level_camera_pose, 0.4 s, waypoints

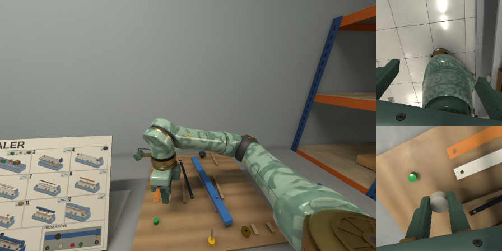R -68 346 298, 0 100 1, 7 -1 100, 23. L -369 362 -222, 6 100 -5, 25 3 97, 110. Base. Head -46 20. Camera 425, 0 35 94, 100 0 0
R483587325500600501507499600023 L408590194506600495525503597110 B500500500 E500500

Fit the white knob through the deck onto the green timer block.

R483576325500600501507499600000
